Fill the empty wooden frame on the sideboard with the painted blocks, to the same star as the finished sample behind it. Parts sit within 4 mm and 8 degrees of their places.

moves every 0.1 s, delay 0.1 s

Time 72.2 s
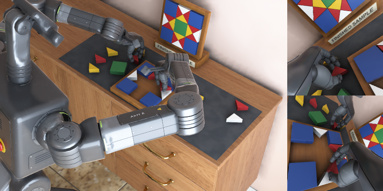C546 R515811566500600500475500597025t514525624i524564625m506566625r490542558l478540553e527742468 L489816612500600500436500423018t515469624i524436626m506436625r490460564l479461558e397755612

Rt500499500i500501500m500501500l500500501 L499492499r500500497l501500497e501494500
Rt500498500i500502500m500502500 L500486499
Rt500497500i500503500m500503500 L500479496r500500497l500500498
Rt500494500i500508500m500507500r500500501l501500501 L500475490
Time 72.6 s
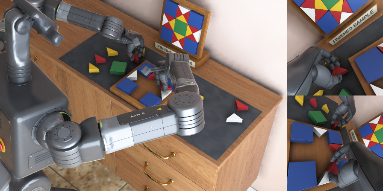C546 R515811566500600500475500597028t514523624i524565625m506568626r490542558l478540554e527742468 L489813611500600500436500423018t515469625i524436626m506436625r490460561l479461555e396753612

R499496499t501494500i500512500m500510500r500500502 L500475478r500499498l500499498
R500493499t501496500i500508500m500509500l500500503 L500479464500501500500
R504486497t501499500m500504500r500500502 L501487453e518493495
R509482493500501500500t500505500i499496500m500496500r500498506l501499505 L501496449t500494498r500499499l500499499
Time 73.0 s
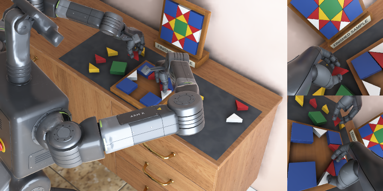C546 R515809566500600500475500597045t515517624i524576625m506578625r490542560l478540556e527740467 L490803601501600500435500424018t515469625i524436626m506436625r490460559l479460553e401749612

R518483488500503500500i499495500 L501504448500501501500
R527488483500504500500m500495500l501499502 L501509453
R539493477500505500500t500502500i500499500m500499500e504501480 L501509464r500499499
R546497472500507500500t501506499i500497499m500497499r500501498l500500498e504503477 L500508477
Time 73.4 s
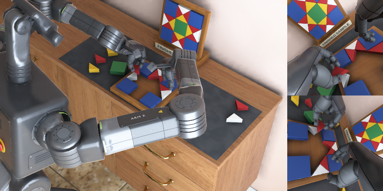C546 R525803561500600500479500598035t515522624i523571625m506573625r490540566l479539560e528739460 L491806580500600500435500424018t515469624i524436626m506436625r490459558l478459552e411752608

R552498469500508500500t501500500i500499500m500499500r500500501l500500499e503506476 L500504490
R554499467500508500500t500503500i500497500m500497500r500500499e502507478
R556499466500508499500t499497501i500501501m500500501r500500501l500500501 L499499500
R555500467500508499500
